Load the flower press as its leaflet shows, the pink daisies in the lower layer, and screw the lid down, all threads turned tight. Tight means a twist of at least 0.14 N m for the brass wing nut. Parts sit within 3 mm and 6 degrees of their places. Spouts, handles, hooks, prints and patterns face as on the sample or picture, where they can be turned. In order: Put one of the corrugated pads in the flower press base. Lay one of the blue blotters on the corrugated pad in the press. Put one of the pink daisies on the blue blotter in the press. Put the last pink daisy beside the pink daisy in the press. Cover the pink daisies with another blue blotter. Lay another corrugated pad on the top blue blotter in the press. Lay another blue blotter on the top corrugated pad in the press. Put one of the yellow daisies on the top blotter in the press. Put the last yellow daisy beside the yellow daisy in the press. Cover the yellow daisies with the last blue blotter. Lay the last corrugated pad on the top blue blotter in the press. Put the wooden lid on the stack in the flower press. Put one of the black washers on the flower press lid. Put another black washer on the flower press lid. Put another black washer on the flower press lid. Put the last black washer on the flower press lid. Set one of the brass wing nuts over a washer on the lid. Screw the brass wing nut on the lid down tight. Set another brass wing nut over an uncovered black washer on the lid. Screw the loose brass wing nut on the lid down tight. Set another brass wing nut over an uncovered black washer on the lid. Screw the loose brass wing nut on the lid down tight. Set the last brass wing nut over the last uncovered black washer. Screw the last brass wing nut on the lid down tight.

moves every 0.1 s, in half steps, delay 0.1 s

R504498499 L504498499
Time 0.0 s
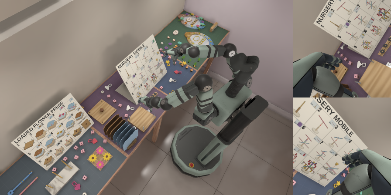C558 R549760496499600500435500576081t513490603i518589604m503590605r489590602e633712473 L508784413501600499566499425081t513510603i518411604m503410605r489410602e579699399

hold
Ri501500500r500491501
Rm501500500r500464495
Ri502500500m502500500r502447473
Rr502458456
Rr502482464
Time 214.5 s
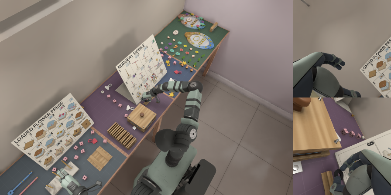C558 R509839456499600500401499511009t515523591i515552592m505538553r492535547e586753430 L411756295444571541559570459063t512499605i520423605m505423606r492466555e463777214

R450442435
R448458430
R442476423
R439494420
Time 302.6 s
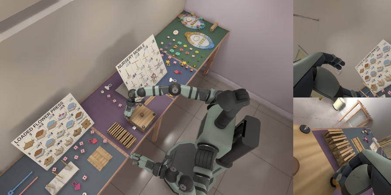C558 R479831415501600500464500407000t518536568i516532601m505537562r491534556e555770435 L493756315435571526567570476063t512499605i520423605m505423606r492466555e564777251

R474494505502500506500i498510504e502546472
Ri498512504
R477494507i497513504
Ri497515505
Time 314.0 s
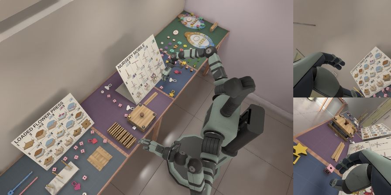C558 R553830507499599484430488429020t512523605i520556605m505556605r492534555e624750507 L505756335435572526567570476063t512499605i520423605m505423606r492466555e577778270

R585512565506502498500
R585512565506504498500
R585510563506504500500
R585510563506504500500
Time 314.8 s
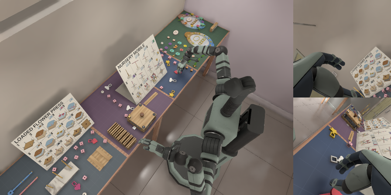C558 R589836534499600491426493433020t512523605i520556605m505556605r492534555e643751510 L506756335435571526567570476063t512499605i520423605m505423606r492466555e577778270

R585510563506504500500
R585512563506504498500
R585512563506504498500
R580512560506504500500
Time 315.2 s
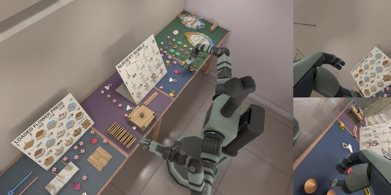C558 R607838548499600495424496435020t512523605i520556605m505556605r492534555e648756511 L506756335435571526567570476063t512499605i520423605m505423606r492466555e577778270

R577510557
R561508545504502499500
R542506530504502499500
R518502513
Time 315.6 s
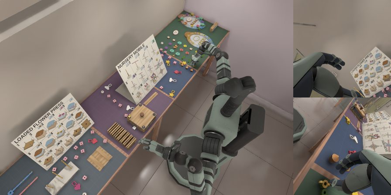C558 R623841560499600499423498436020t512523605i520556605m505556605r492534555e650767512 L506756335435571526567570476063t512499605i520423605m505423606r492466555e577778270

hold
hold
hold
hold
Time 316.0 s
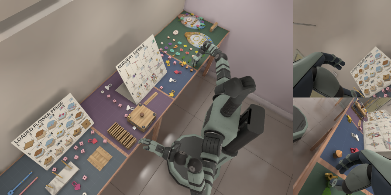C558 R625841562499600500423499437020t512523605i520556605m505556605r492534555e650770512 L506756335435571526567570476063t512499605i520423605m505423606r492466555e577777270

hold
R499498496
R499496496
hold
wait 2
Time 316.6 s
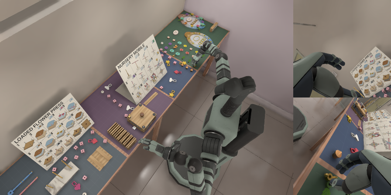C558 R625841562499600500423499437020t512523605i520556605m505556605r492534555e650770512 L506756335435571526567570476063t512499605i520423605m505423606r492466555e577777270

R501508496500496500500
R502518493500492500500
R504524493
R503522497
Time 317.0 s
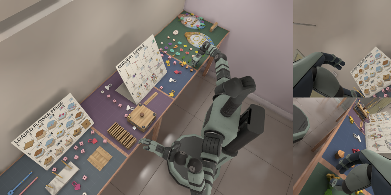C558 R625844561499600500425499434020t512523605i520556605m505556605r492534555e649771512 L506756335435571526567570476063t512499605i520423605m505423606r492466555e577778270

R502520499500498500500
R500516500
hold
R498502501
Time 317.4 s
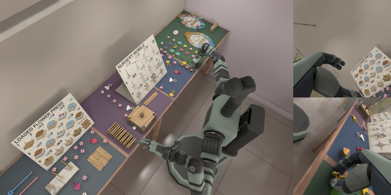C558 R625848562499600500425499433021t513523605i520556605m505556605r492534555e648776512 L506756335435571526567570476063t512499605i520423605m505423606r492466555e577778270

hold
hold
hold
Rt499504500i500498500m500497500
Rt499506500i500496500m500495500
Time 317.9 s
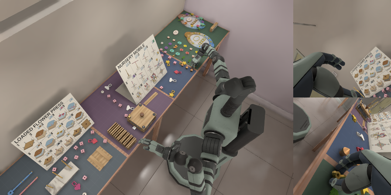C558 R625848562499600500425499433020t514523605i520555605m505556605r492534555e647777512 L506756335435571526567570476063t512499605i520423605m505423606r492466555e577778270

hold
Rt498507499i500496500m500495500
Rt498507499i500496500m500495500
R499500496501500502500t498507499i500496500m500495500
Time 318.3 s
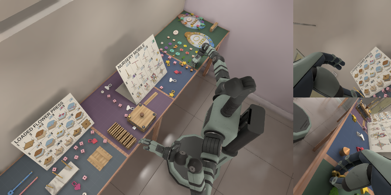C558 R625848562500600500425500434012t514526605i520551605m505550605r492534555e647777512 L506756335435571526567570476063t512499605i520423605m505423606r492466555e577777270

Rt498502499i500496500m500501500
Ri500495500
Ri500497500m500501499
R499500498t499509498i500499499m500496499r500500499
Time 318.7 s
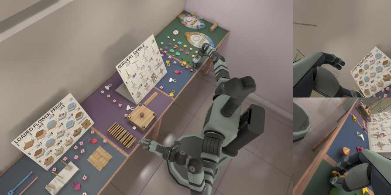C558 R625848562499600500425499434011t514525605i520547606m505550605r492534555e647776512 L506756335435571526567570476063t512499605i520423605m505423606r492466555e577777270

Rt499510498m500495499r500500497
hold
R499496498i499498499
R499490498r500500498
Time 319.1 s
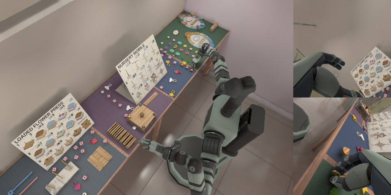C558 R625848562499600500425499434008t515527605i520547605m506548606r492534553e647776512 L506756335435571526567570476063t512499605i520423605m505423606r492466555e577777270

R499480498500500500500t498507498
R499470498t498506498r500501498
R501468498
R503474497
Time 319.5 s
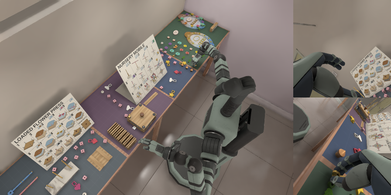C558 R624844562499600500425499434008t514527605i520548605m506548606r492534551e648773512 L506756335435571526567570476063t512499605i520423605m505423606r492466555e577777270

R504484499
hold
hold
hold
hold
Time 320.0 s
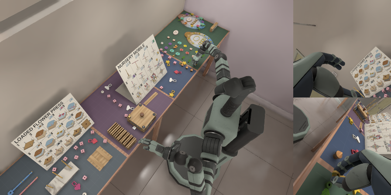C558 R625841562499600500425499434008t514527605i520547605m506548606r492535550e649771512 L506756335435571526567570476063t512499605i520423605m505423606r492466555e577778270

R487496485500502500500
R473494472500506500500
R459490458500508500500
R450490448500510500500
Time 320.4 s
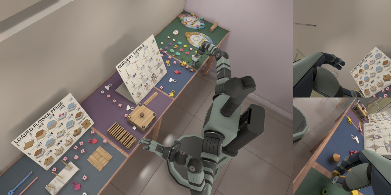C558 R620841558499600499424499436008t514527605i520547605m506548606r492535550e650766512 L506756335435571526567570476063t512499605i520423605m505423606r492466555e577777270

R443490441502512499500
R433490434500514500500e486436487
R426490426500516500500e477438486
R423490422500516500500
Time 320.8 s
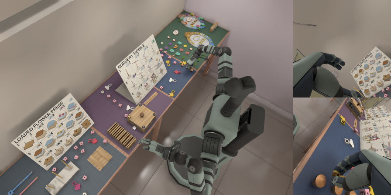C558 R607839546499600500418499443008t514527605i520547605m506548606r492535550e650752509 L506756335435571526567570476063t512499605i520423605m505423606r492466555e577777270

R421488423500516500500t501507499i500498500m499495498
R421490423500514500500t501506499i500499500m499496498
R421492423501514502500
R424492424501514502500t500506498i499498499
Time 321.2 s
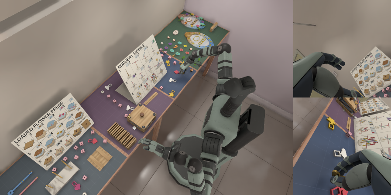C558 R590837530500600500412500452008t515527605i520548605m505548606r492535550e644741506 L506756335435571526567570476063t512499605i520423605m505423606r492466555e576777270

R423490422498516501500
R421490423498516501500
R422490425500516500500e464486492
R422490425500514500500
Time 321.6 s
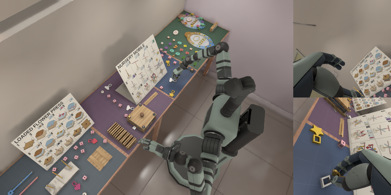C558 R573836513500600499407499463008t515527605i519548605m505548605r492535550e637736503 L506756335435571526567570476063t512499605i520423605m505423606r492466555e576778270

R422490425501514502500
R421492423501516502500
R422490425501516502500
R422490425500514500500t498506498
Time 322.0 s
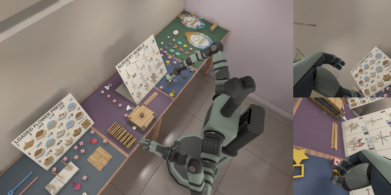C558 R555834497499600500403499474008t515527605i519548605m505548605r492535550e626733500 L506756335435571526567570476063t512499605i520423605m505423606r492466555e577778270

R422490425500514500500
R422490425501516502500
R424490424501516502500
R424490424498514501500
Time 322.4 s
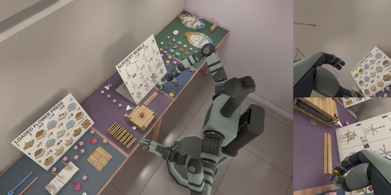C558 R538832482500600500401500485008t514527605i519548605m505548605r492535550e610731493 L505756334435572526567570476063t512499605i520423605m505423606r492466555e577777270

R422490425498514501500
R423490427501516502500
R423490427501516502500
R424490426500516500500e439516434
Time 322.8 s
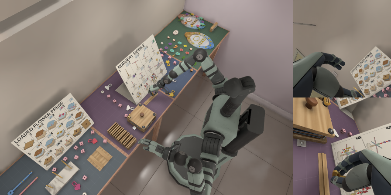C558 R521830466499600500400499496008t514527605i519548605m505548605r492535550e595730480 L505756334435572526567570476063t512499605i520423605m505423606r492466555e577778270

R424490426500516500500
R425490428501516502500
R433492434501512502500
R450494450500510500500
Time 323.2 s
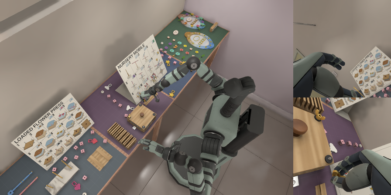C558 R504828450500600500400500508008t514527605i519548605m505548605r492535550e583734465 L505756334435571526567570476063t512499605i520423605m505423606r492466555e577778270

R471494471
R488496489499502502500
hold
hold
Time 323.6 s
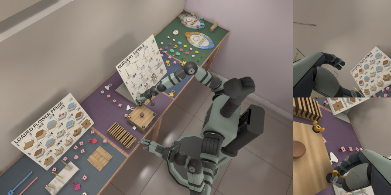C558 R498828444499600500401499511008t514527605i519548605m505548605r492535550e578737457 L505756334435571526567570476063t512499605i520423605m505423606r492466555e577777270

hold
hold
hold
R506498505
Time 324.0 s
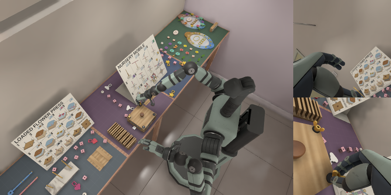C558 R498828444499600499401499511008t514527605i519548605m505548605r492535550e578737457 L505756334435571526567570476063t512499605i520423605m505423606r492466555e577777270

hold
hold
R502498501
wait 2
R502500501502500499500
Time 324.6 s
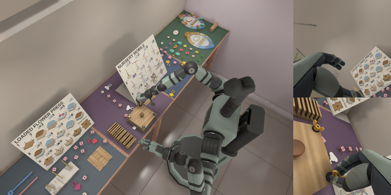C558 R498827445499600500401499511008t514527605i519548605m505548605r492535550e578737458 L505756334435571526567570476063t512499605i520423605m505423606r492466555e577777270

R502502501
R502506499504500499500
R499508498
R499508498504500499500
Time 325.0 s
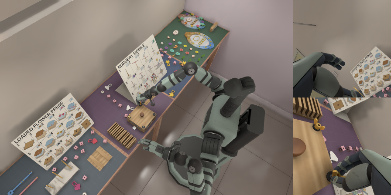C558 R498829444500600502401500511008t514527605i519548605m505548605r492535550e578738457 L505756334435571526567570476063t512499605i520423605m505423606r492466555e577777270

R502508501502502499500
R504508501501514502500
R502506501501532502500
R502502501500550500500
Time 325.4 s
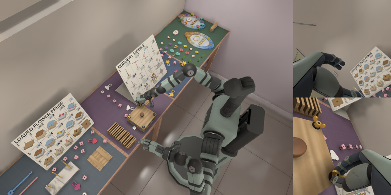C558 R498830444500600503402499518008t514527605i519548605m505548605r492535550e576739455 L505756334435571526567570476063t512499605i520423605m505423606r492466555e577777270

R502502501500562500500t501506499
R502502501500556500500m500495498
R504500501500540500500t502507499
R504500501500522500500t502508498i500498499
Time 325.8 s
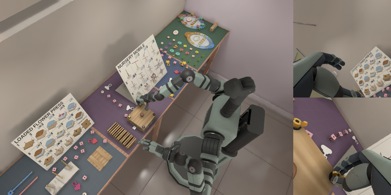C558 R498831444501600502414499551008t513527605i519547605m505548605r492535550e573742446 L505756334435571526567570476063t512499605i520423605m505423606r492466555e577777270

hold
Rt501507498r500500499
hold
Rt500506499
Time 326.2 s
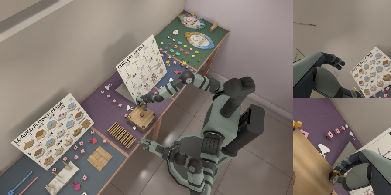C558 R498831444501600502420499559008t514528605i520548605m505549605r492535549e572744443 L505756334435571526567570476063t512499605i520423605m505423606r492466555e576777270

Rt500502500i500499500m500498500
Rt501500500i500501500m500501500r500500501
Rt500499500
Ri500501500
Rt500499500i500501500m500501500
Rt500498500i500503500m500502500
Rt500495500i500506500m500508500r500500501
Rt499495499i500507500m500508499r500499503
Rm500505499r500499504
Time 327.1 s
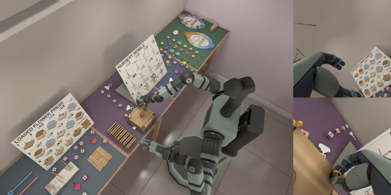C558 R498831444501600502420500559016t514524605i520552605m505553606r492535551e572744443 L505756334435571526567570476063t512499605i520423605m505423606r492466555e577777270

Rm500501500
Rr500500502
Ri500501500
Rr500500501
hold
R502496501
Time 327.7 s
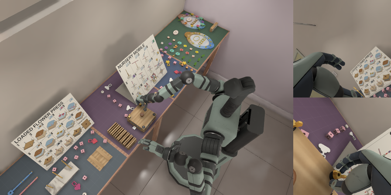C558 R498831444501600502420499559024t513521604i520558605m505558605r492534555e572744443 L505756334435571526567570476063t512499605i520423605m505423606r492466555e577777270

R502490501
R502480501
R502472501
R502472501497502503500
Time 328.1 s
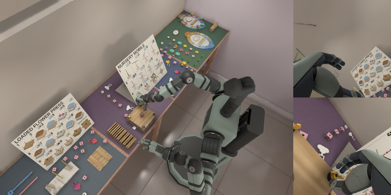C558 R498828444501600502420500559024t513521604i520558605m505558605r492534555e573742443 L505756334435571526567570476063t512499605i520423605m505423606r492466555e577777270

R505476503495502504500
R505482503
R502492501
hold
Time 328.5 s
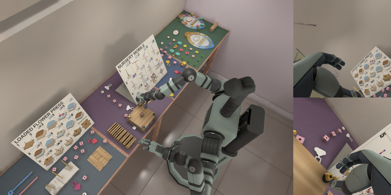C558 R498824445500600500420500560024t513521604i520558605m505558605r492534555e575739445 L505756334435571526567570476063t512499605i520423605m505423606r492466555e577777270

hold
hold
Rt508504501i500507501m500503501
Rt529518495i501524499m500515503r500499511
Rt541534483i502544490m500543499r498515536
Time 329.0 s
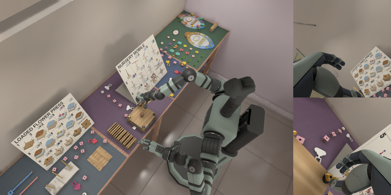C558 R498824444500600500420500560025t515521605i520559605m505558606r492534555e574739445 L505756334435571526567570476063t512499605i520423605m505423606r492466555e577777270

Rt534546470i502549480m499555489r495555542
Rt506550463i501534482m498551478r494581518
Rt491537471r496569493
Rt492517486i500508493m499509493
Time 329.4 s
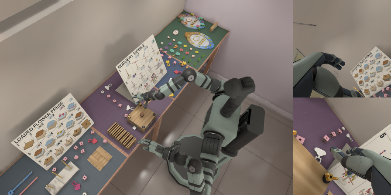C558 R498824444500600500420500560033t559568577i522612590m504615598r487583602e574739445 L505756334435571526567570476063t512499605i520423605m505423606r492466555e577777270

Rt494504497i498498502m500496503
Rt498491507i493475517m499468517r500491506
Rt492479511i492447523m500429505r503449513
Rt484468509i495437515m501422475r505421489
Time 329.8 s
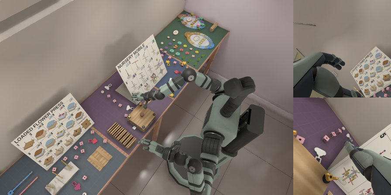C558 R498824444500600500420500560016t548584565i519610592m503615597r485615589e574739445 L505756334435571526567570476063t512499605i520423605m505423606r492466555e577777270

Rt474462498i498451504m502449458r505434461
Rt479471494i501469496m501482467
Rt486483496i501488497m501497487r501494479
Rt495494498i500494498m501499496r501499494
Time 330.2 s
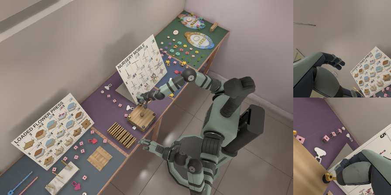C558 R498824444500600500420500560000t525545570i514545606m505537566r491534564e574739445 L505756334435571526567570476063t512499605i520423605m505423606r492466555e577777270

Rt497497499i500497499r500500496
R492504502i500497499m500500499
R480510504498500501500
R482518503r500500499
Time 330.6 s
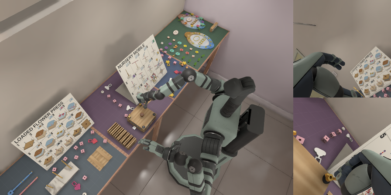C558 R497824445500600500420500560000t518538568i515539604m506537562r491534557e574740444 L506756334435571526567570476063t512499605i520423605m505423606r492466555e577777270

R493522504
R504520505
R507512508
R513506515500496500500
